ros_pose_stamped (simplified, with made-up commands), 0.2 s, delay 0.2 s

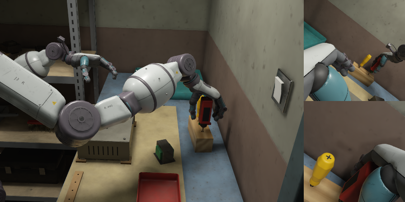R 853 -437 949, 0 0 -100, 87 -49 0, 70, tips 21 13 153, 33 103 155, 9 103 154. L 565 -74 1048, 0 -92 -39, -100 0 0, 105, tips 21 5 153, 30 -121 155, 6 -121 154. Base. Camera 76 -1203 1549, 50 74 -45, 84 -54 3
right_pose: {position: {x: 0.8532, y: -0.4368, z: 0.9491}, orientation: {x: 0.865, y: 0.503, z: 0.002, w: 0.001}}
right_gripper: {position: 0.0699}
right_thumb: {thumb_x: 0.0214, thumb_y: 0.0128, thumb_z: 0.1534}
right_index: {index_x: 0.0334, index_y: 0.1027, index_z: 0.1545}
right_middle: {middle_x: 0.0087, middle_y: 0.1034, middle_z: 0.1545}
left_pose: {position: {x: 0.5654, y: -0.0737, z: 1.0484}, orientation: {x: 0.591, y: -0.589, z: 0.389, w: 0.390}}
left_gripper: {position: 0.1054}
left_thumb: {thumb_x: 0.0214, thumb_y: 0.0049, thumb_z: 0.1531}
left_index: {index_x: 0.0297, index_y: -0.1210, index_z: 0.1546}
left_middle: {middle_x: 0.0057, middle_y: -0.1208, middle_z: 0.1545}
base: {forward: 0.0000, left: 0.0000, turn_left: 0.000}

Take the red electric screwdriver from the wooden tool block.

right_pose: {position: {x: 0.8537, y: -0.4368, z: 0.9471}, orientation: {x: 0.865, y: 0.503, z: 0.003, w: 0.002}}
right_gripper: {position: 0.0625}
right_thumb: {thumb_x: 0.0214, thumb_y: 0.0178, thumb_z: 0.1534}
right_index: {index_x: 0.0334, index_y: 0.0977, index_z: 0.1545}
right_middle: {middle_x: 0.0087, middle_y: 0.0984, middle_z: 0.1545}
left_pose: {position: {x: 0.5652, y: -0.0738, z: 1.0484}, orientation: {x: 0.591, y: -0.589, z: 0.390, w: 0.390}}
left_gripper: {position: 0.1055}
left_thumb: {thumb_x: 0.0215, thumb_y: 0.0046, thumb_z: 0.1532}
left_index: {index_x: 0.0297, index_y: -0.1211, index_z: 0.1546}
left_middle: {middle_x: 0.0057, middle_y: -0.1210, middle_z: 0.1545}
